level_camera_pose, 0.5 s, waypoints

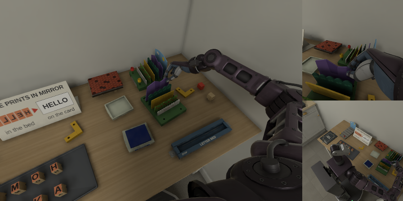R 68 449 460, -57 77 -29, -49 -3 87, 0, tips 13 33 104, 20 44 105, 5 45 105, -8 35 47, -18 35 43. Base. Camera 553, 0 79 61, 100 0 0
R517612365443577471451497587000t500500500i500500500m500500500r500500500l500500500 B500500500

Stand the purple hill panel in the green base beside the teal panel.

R517613365450583476451496587000t503514495i498493497m499495497r499501500
